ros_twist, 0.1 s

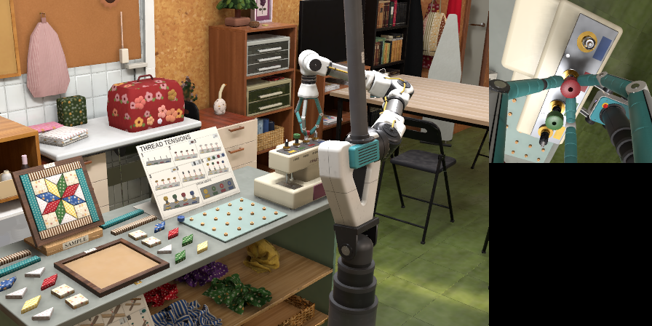R 498 -354 1041, 0 0 -100, -99 12 0, 21, tips 0 -17 199, 15 8 199, -15 9 199. Base. Camera -963 1561 1717, 65 -69 -32, -72 -69 1

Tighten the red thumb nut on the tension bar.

twist: {linear: {x: -0.004, y: 0.002, z: -0.003}, angular: {x: 0.01, y: 0.02, z: -2.05}}
gripper: {position: 0.007}
thumb: {thumb_x: 0.000, thumb_y: 0.000, thumb_z: 0.000}
index: {index_x: -0.008, index_y: -0.009, index_z: -0.002}
middle: {middle_x: 0.006, middle_y: -0.010, middle_z: -0.007}
cmd_vel: {linear: {x: 0.000, y: 0.000}, angular: {z: 0.00}}
